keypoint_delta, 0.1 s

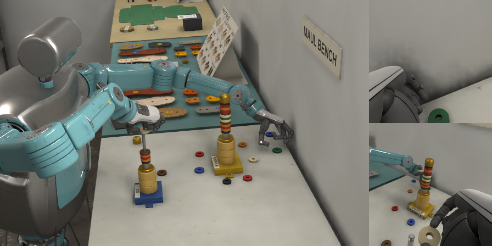R -148 672 1366, -13 87 48, 96 -2 28, 16, tips 17 25 107, 18 67 108, 6 45 63. L 271 884 1634, 7 87 -49, -99 3 -10, 31, tips 16 -15 108, 16 -78 109, 7 -44 74. Base. Camera 902, -2 43 90, 100 5 0

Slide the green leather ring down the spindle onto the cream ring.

R500500503513500504484500496t500507497i501491496m500500500 L503502499502499500493501499t500496499i500503499m500500500
